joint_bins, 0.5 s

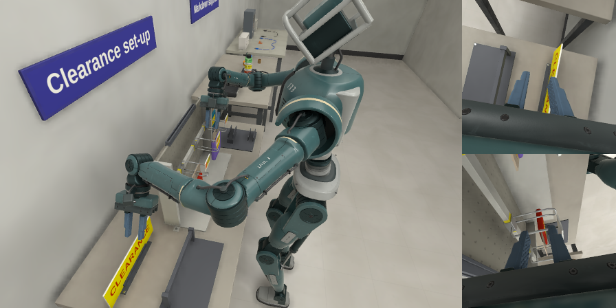R joints 64 24 -59 105 -100 90 -24, 422 1 319, -3 42 -91, -99 -10 -1, 30. L joints 66 64 -73 85 -127 97 116, 466 520 242, -6 50 -87, 99 11 0, 30. Torso joints 479. Base. Camera 78 868 900, 22 -75 -62, -95 -30 3

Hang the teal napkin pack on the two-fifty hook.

113 186 155 138 154 135 83 69 128 128 128 128 128 128 128 70 128 128 128 128
